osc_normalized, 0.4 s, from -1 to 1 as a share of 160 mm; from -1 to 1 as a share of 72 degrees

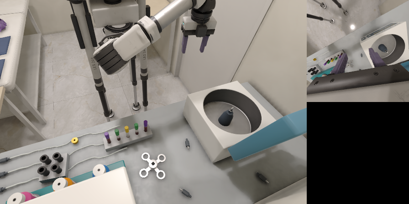R 514 237 384, 0 0 -100, 24 97 0, 64. Base. Camera 1017 -130 775, -59 24 -77, 35 94 3

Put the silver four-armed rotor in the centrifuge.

[0.381, -0.362, 0.003, -0.003, -0.004, -0.229, -0.05, 0.000, 0.000, 0.000]
